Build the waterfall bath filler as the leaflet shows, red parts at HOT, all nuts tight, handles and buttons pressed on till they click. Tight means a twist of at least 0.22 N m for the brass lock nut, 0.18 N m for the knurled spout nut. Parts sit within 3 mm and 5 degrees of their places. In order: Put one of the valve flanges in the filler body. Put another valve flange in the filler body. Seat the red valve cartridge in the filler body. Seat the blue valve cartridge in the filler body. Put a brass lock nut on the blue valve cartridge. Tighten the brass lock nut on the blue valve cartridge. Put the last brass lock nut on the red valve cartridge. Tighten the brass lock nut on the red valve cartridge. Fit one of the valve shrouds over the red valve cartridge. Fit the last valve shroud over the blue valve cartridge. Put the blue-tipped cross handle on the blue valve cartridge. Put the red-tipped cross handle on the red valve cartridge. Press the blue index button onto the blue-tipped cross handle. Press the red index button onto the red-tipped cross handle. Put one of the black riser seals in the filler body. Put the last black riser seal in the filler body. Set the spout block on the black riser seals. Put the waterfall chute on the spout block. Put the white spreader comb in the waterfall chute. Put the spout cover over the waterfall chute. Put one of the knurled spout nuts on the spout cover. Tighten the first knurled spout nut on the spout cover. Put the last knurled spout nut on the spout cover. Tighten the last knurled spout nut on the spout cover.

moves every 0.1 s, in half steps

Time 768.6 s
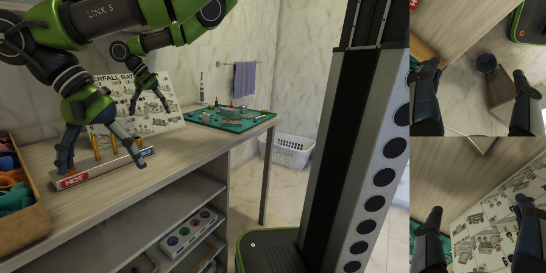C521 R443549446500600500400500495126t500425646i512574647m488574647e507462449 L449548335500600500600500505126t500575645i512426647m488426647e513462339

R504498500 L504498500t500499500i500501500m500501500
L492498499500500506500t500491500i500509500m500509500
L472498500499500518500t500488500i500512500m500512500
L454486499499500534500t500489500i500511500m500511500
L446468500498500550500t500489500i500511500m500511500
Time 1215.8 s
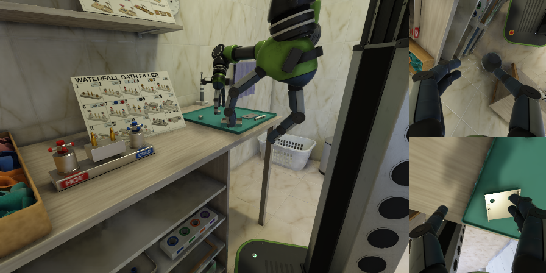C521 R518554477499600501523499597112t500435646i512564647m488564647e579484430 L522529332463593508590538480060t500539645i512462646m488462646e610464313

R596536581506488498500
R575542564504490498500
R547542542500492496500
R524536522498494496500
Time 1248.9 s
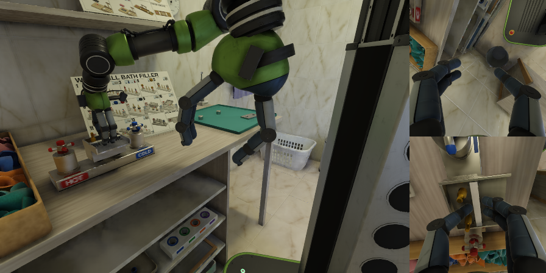C521 R425554385503600495573495432017t500482645i512515647m488516647e515472401 L504529314463593509590538480060t500539645i512462646m488462646e593464294

R502486502
R502466500
R504440504t500501500i500502500m500501500
R511416509t500502500
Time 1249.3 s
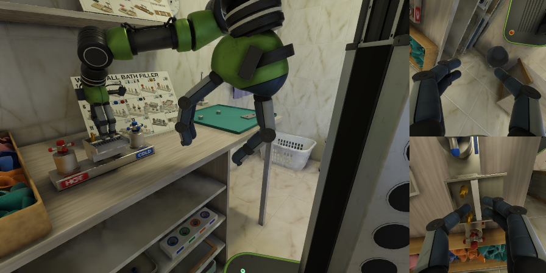C521 R425548386503600495573495432019t500480645i512516647m488516647e516473401 L504529314464593509590537480060t500539645i512462646m488462646e593464294

R525420520m500501500
R536448529m500501500
R536480531
R526496522
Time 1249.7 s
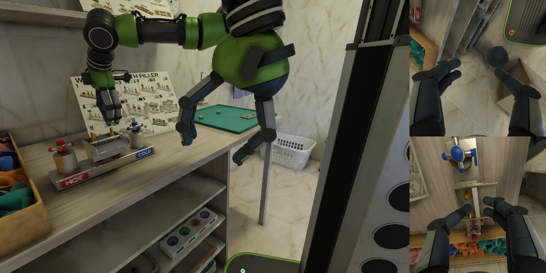C521 R430540390503600495573495432019t500482645i512517647m488517647e523476404 L504529314463593509590538480060t500539645i512462646m488462646e593464294

hold
hold
hold
hold
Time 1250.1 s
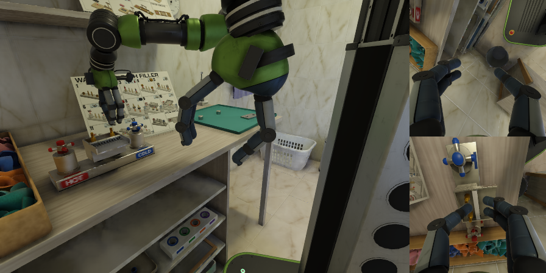C521 R430540391503600495573495432019t500482645i512517647m488517647e524477405 L504529314464593509590538480060t500539645i512462646m488462646e593464294

R508480507500502500500t500492500i500508500m500508500
R517464515500506500500t500483500i500517500m500517500
R543462539500516500500t500476500i500524500m500524500
R571476564502524500500t500473500i500527500m500527500
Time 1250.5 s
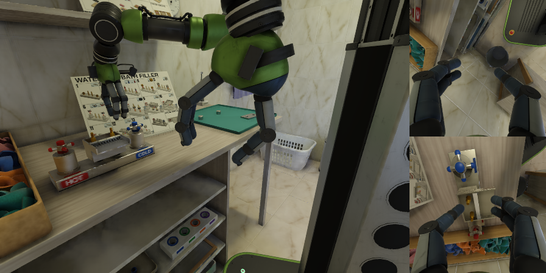C521 R434536394503600495570495429056t500463646i512536647m488536647e527478406 L504529314464593509590537480060t500539645i512462646m488462646e593464294

R596492587502534500500t500473500i500528500m500528500
R611506599502538500500t500477499i500524499m500524499
R616514605500542500500t500485500
R620518607502542500500
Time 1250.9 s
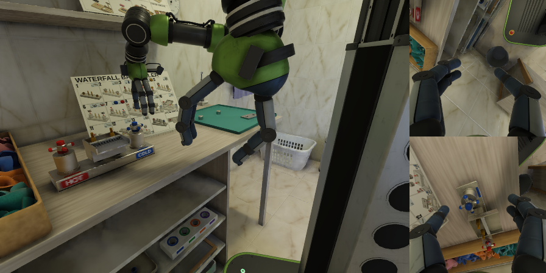C521 R450537410501600495553495415109t500436646i512562647m488562647e542483411 L504529314463593509590538480060t500539645i512462646m488462646e593464294

R618518607502544498500t500497500
R618520607502542498500
R618520607502542498500
R620522607502542500500
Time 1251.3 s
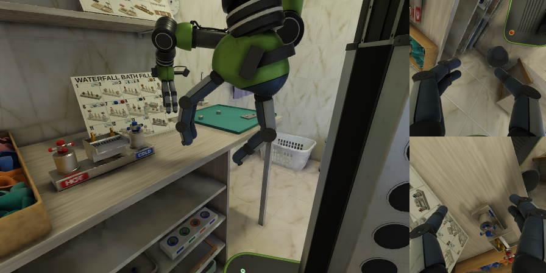C521 R469540428501600495532495405112t500435646i512563646m488564646e558484414 L504529314463593509590538480060t500539645i512462646m488462646e593464294

R620522607502544500500
R620522607502544500500
R618520605502544498500
R618520605504542498500
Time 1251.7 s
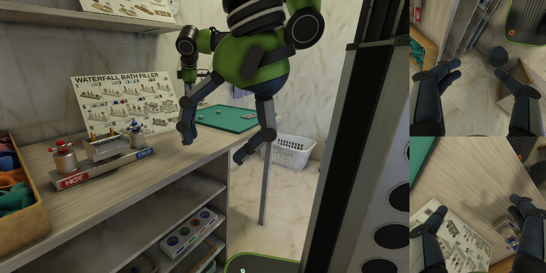C521 R487543446499600495508495400112t500435646i512563646m488564646e572483412 L504529314463593509590538480060t500539645i512462646m488462646e593464294

R618520605504542498500
R618522607504542498500
R618522607502542498500
R616522607502542498500
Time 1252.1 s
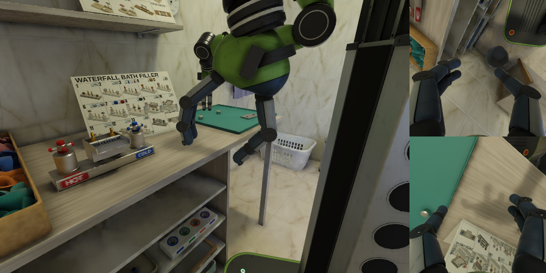C521 R506547463499600496484496401112t500435646i512563646m488564646e578482405 L504529314463593509590538480060t500539645i512462646m488462646e593464294

R618522607502542498500
R618522607504544498500
R618522609504544498500
R618522609504542496500
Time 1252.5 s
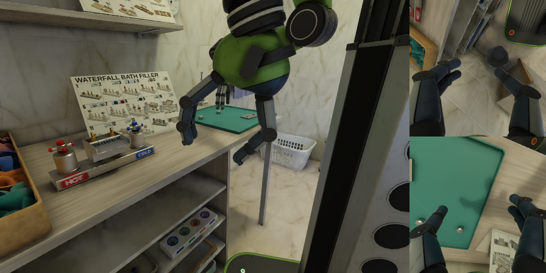C521 R524550481498600497461497408112t500435646i512563646m488564646e573482399 L504529314463593509590538480060t500539645i512462646m488462646e593464294

R618522609502542496500
R618520609502542496500
R618520609502544498500
R616522611502542498500
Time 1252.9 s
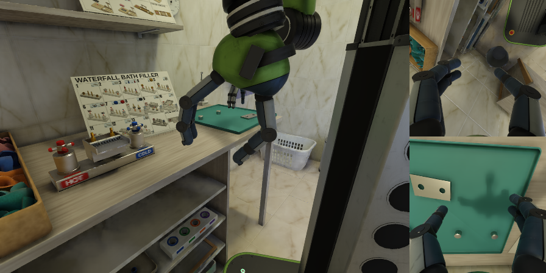C521 R543554498498600498441497420112t500435646i512563646m488564646e564484404 L504529314463593509590538480060t500539645i512462646m488462646e593464294

R614524607502542496500
R607528600502538496500
R592532585502532496500
R571538567502526498500
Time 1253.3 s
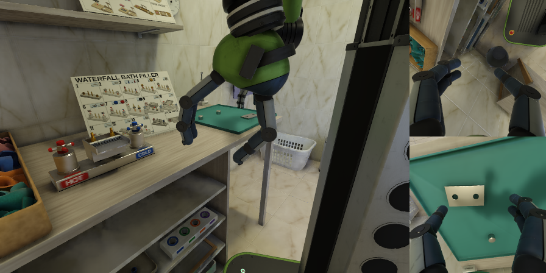C521 R559559514498600499425498433112t500435646i512563646m488564646e559484418 L504529314463593509590538480060t500539645i512462646m488462646e593464294

R545538543
R522532522502508498500
R508522507
R502514500
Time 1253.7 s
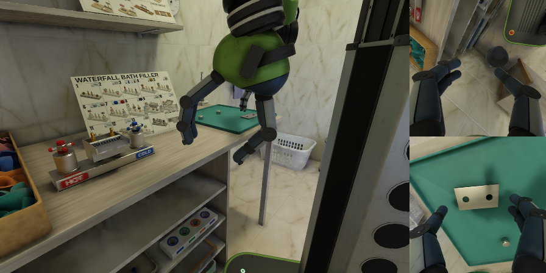C521 R563564518499600499422499437112t500435646i512563646m488564646e559484425 L504529314463593509590538480060t500539645i512462646m488462646e593464294

hold
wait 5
R498498498
hold
hold
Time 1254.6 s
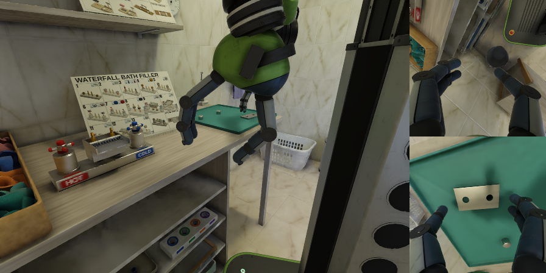C521 R563565518499600500422499437112t500435646i512563646m488564646e558484425 L504529314463593509590538480060t500539645i512462646m488462646e593464294

R498510498
R498520498
R498536500
R498544500
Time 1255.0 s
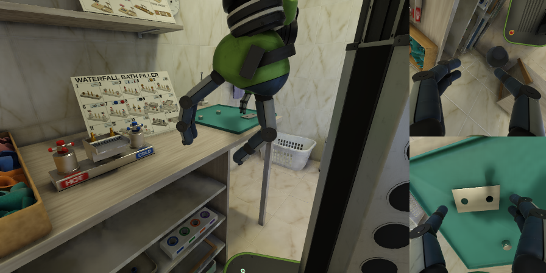C521 R563567518499600500422499437112t500435646i512563646m488564646e558484426 L504529314463593509590538480060t500539645i512462646m488462646e593464294

R498546500
R498542498
R500530498
R500518498
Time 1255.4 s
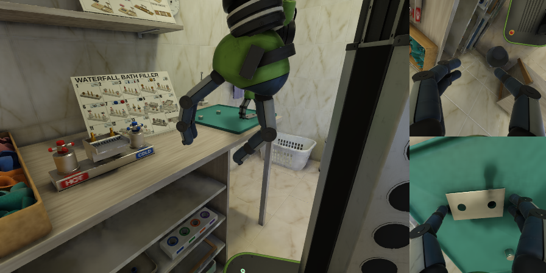C521 R562575518499600499422499437112t500435646i512563646m488564646e558483429 L504529314463593509590538480060t500539645i512462646m488462646e593464294

hold
hold
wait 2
Rt500505500i500494500m500494500
hold
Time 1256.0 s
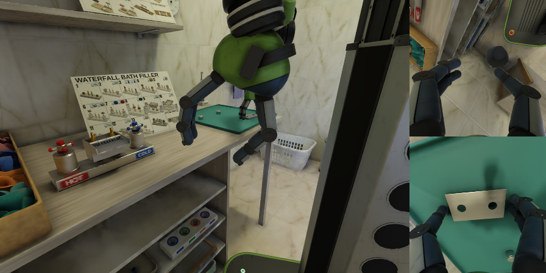C521 R563575518499600500422499437112t500435645i512564646m488564646e558483429 L504529314463593509590538480060t500539645i512462646m488462646e593464294

R502504498t500505500
Rt500506501i500493501m500493501
Rt500506501i500493501m500493501
Rt500506501i500493501
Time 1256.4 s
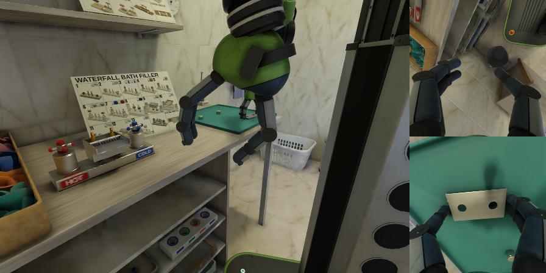C521 R563575518499600500422499437102t500439645i512558646m488558646e558483430 L504529314463593509590538480060t500539645i512462646m488462646e593464294

Rt500506500i500493500m500494500
Rm500494500
Rt500506500i500499500m500494500
Rt500507501i500494501m500495501
Rt500513502i500489502m500490502
Rt500518501i500485501m500486501
Ri500485501m500485501
Rt500518501i500484501m500485501
R500502496m500484501
R500496496
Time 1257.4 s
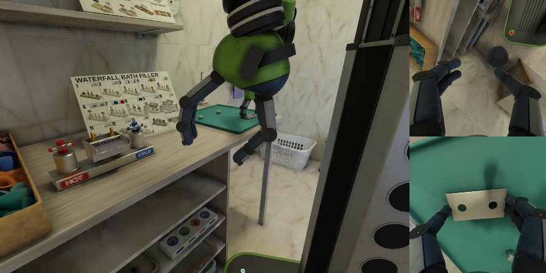C521 R563575518499600500422499437095t500443645i512555646m488555646e558483430 L504529314463593509590538480060t500539645i512462646m488462646e593464294

R500488496
R502482496
R500472498
R500464498
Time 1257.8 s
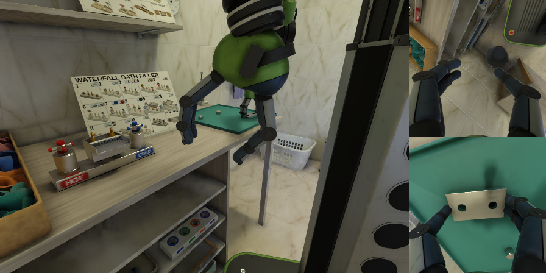C521 R563572518499600500422499437095t500443645i512555646m488555647e558483428 L504529314463593508590538480060t500539645i512462646m488462646e593464294

R498466500
R498480498
R498494498
hold
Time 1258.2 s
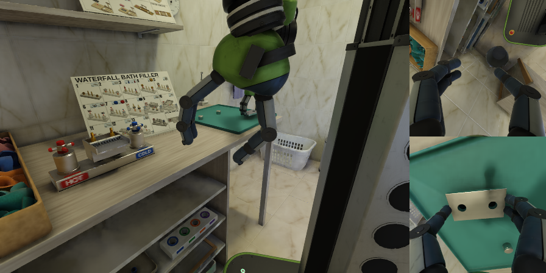C521 R563569518499600500422499437095t500443645i512555646m488555647e558483427 L504529314463593509590538480060t500539645i512462646m488462646e593464294

hold
hold
hold
B500500505
B500500518
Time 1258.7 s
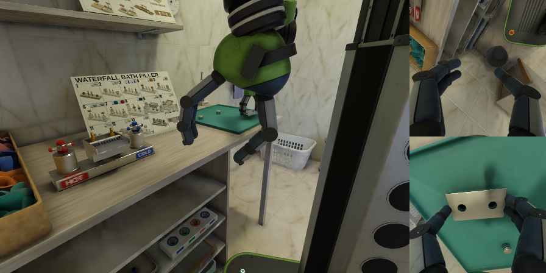C521 R561570518499600500423499437095t500443645i512555646m488555647e558483427 L505529313463593508591538481060t500539645i512462646m488462646e593464294

B500500535
B500500550
B500500559
B500500561
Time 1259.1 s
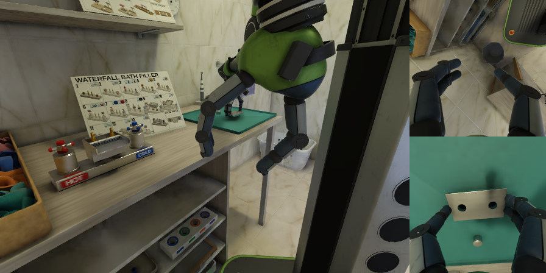C521 R536570515499600499433499426094t500443645i512555646m488555647e548483425 L512529304463593502593538495060t500539645i512462646m488462646e601464299

R500498498 B501500556
B501500544
B500500527
hold
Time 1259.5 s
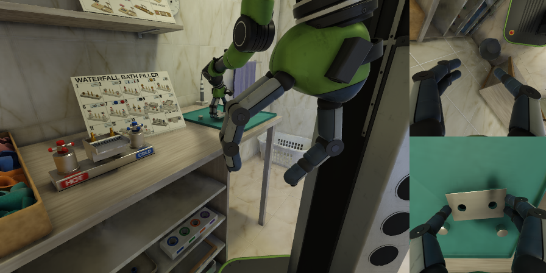C521 R518570510500600499442499419094t500443645i512555647m488555647e539483422 L518529298462593498593538505060t500539645i512462646m488462646e608464304

hold
hold
hold
hold
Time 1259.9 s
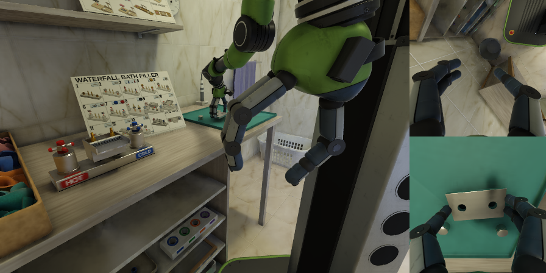C521 R519570511499600499442499419094t500443645i512555647m488555647e539483422 L518529299462593498593538505060t500539645i512462646m488462646e608464304

R496476494500504500500
R489456483500510500500
R467444459500530500500
R443444432500552500500
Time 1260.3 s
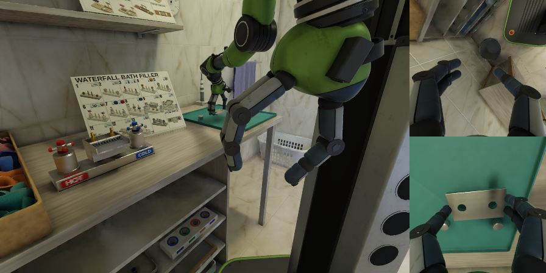C521 R516564507499600499435499424094t500443645i512555647m488555647e540484419 L518529299462593498593538505060t500539645i512462646m488462646e608464304

R423450406500572500500
R410456389500586500500
R403462380498592500500
R399464376500594502500
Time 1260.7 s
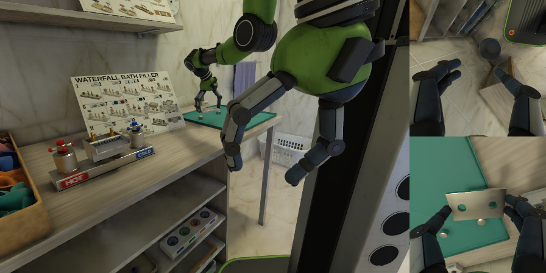C521 R502557490499600501408499461094t500443645i512555647m488555647e539484416 L518529298462593498593538505060t500539645i512462646m488462646e608464304

R399466374505588516500
R401468372512582533500
R405468371513584547500
R407468371510590555500
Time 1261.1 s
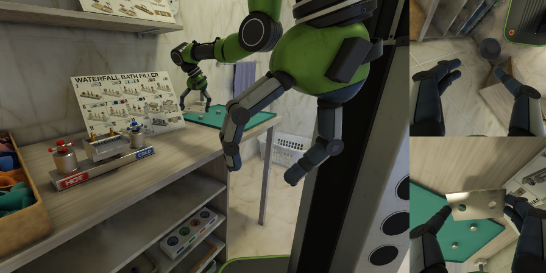C521 R486552470483598511402482507094t500443645i512555647m488555647e543484411 L518529299463593498593538505060t500539645i512462646m488462646e608464303

R407466373498602552500
R405468375485610545500
R403468378470614530500
R401468378459614515500
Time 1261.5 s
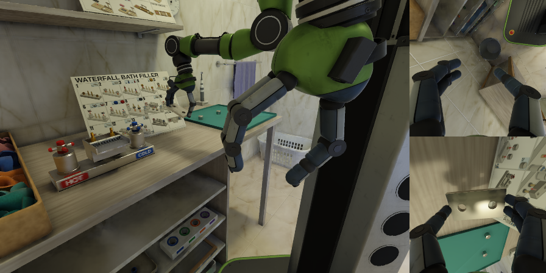C521 R470547450471594520429465561094t500443645i512555647m488554647e549484407 L518529298462593498593538505060t500539645i512462646m488462646e608464304

R397468378454606499500
R397468376451598482500
R395466376456586471500
R393464376461578463500
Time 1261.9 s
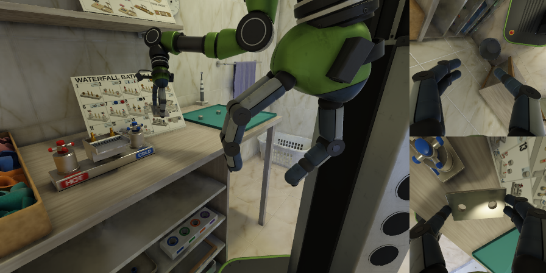C521 R455543431488599509470488595094t500443645i512555647m488554647e539484412 L518529298462593498593538505060t500539645i512462646m488462646e608464304

R393464374472578472500
R395466374483586485500
R397466372490592495500
R399468372494596502500
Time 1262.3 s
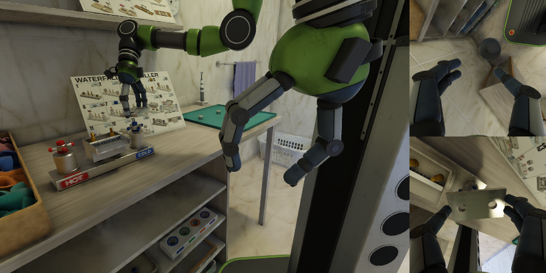C521 R438538411501600503516497599094t500443645i512555647m488554647e527483414 L518529298463593498593537505060t500539645i512462646m488462646e608464304

R401476374496594504500
R407488381498590504500
R421510402498574504500
R441528425498556504500
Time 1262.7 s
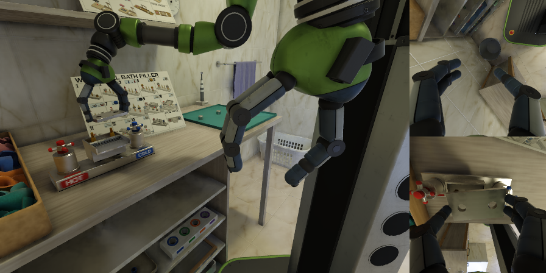C521 R425537393502600502558497581094t500443645i512555647m488554647e521481410 L518529298463593498593538505060t500539645i512462646m488462646e608464303

R465536455498534504500
R484534477
R495524492
hold
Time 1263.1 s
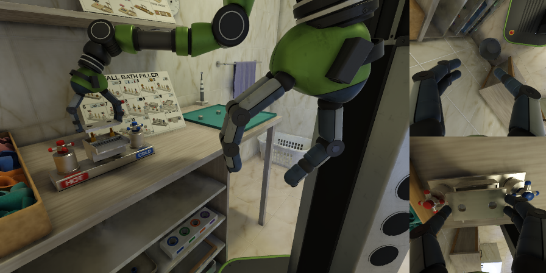C521 R421543389501600501567498574094t500443645i512555647m488554647e518481408 L518529298463593498593538505060t500539645i512462646m488462646e608464304

hold
R500500500
hold
hold
R502498500
Rt500519501i500486500m500486500
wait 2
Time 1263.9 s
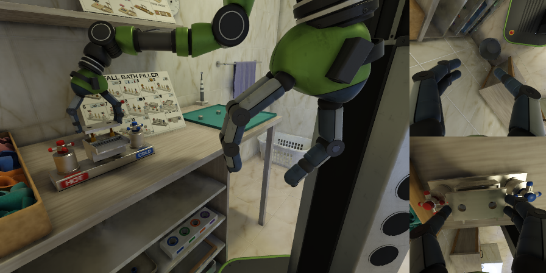C521 R421543389501600501567499574094t500443645i512555646m488555646e518481408 L518529298463593498593538505060t500539645i512462646m488462646e608464304

R504498500
hold
R504496500
R504496500
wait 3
R502498500
R504502502500500498500
R504506502
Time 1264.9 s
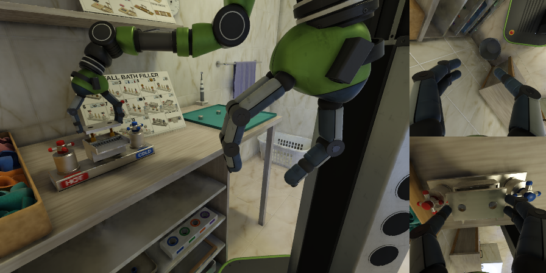C521 R422543389501600501567498574094t500443645i512555646m488555646e519481408 L518529298463593498593538505060t500539645i512462646m488462646e608464304

R504508502
R502510500
R502512500
R502512500
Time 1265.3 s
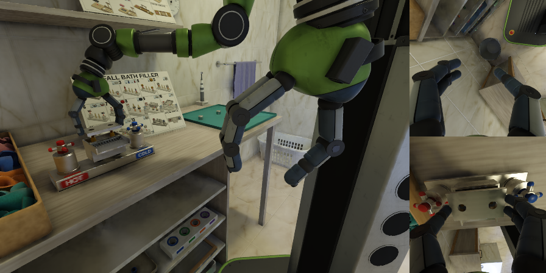C521 R422545389502600501567498574094t500443645i512555646m488555646e518481408 L518529298463593498593538505060t500539645i512462646m488462646e608464304

R502514500
R502512500
R502512500
R502512500
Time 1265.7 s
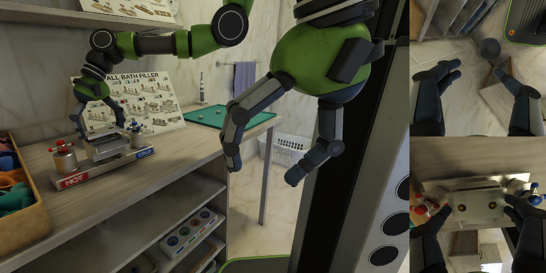C521 R422548389502600501567498574094t500443645i512555646m488555646e518481408 L518529298463593498593538505060t500539645i512462646m488462646e608464304

R504514500
R502514500
R502512500
R502510500
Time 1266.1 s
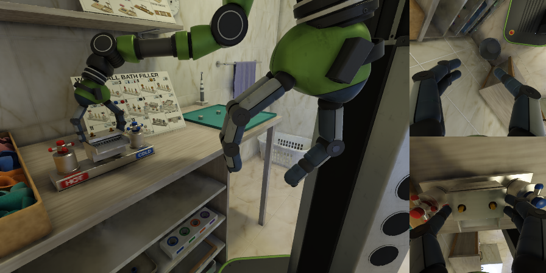C521 R422550389502600501567498574094t500443645i512555646m488555646e517480408 L518529298463593498593538505060t500539645i512462646m488462646e608464304

hold
R504502500
hold
hold
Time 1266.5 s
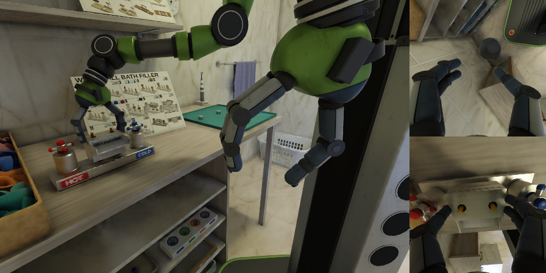C521 R422551389501600501567498574095t500443645i512555646m488555646e518480408 L518529298462593498593538505060t500539645i512462646m488462646e608464304

R502502500t500511501i500491501m500492501
Rt500502500i500499500m500499500
Rt500499500i500501500m500501500
Rt500498500i500502500m500502500
Rt500497500i500503500m500503500
Ri500503500m500503500
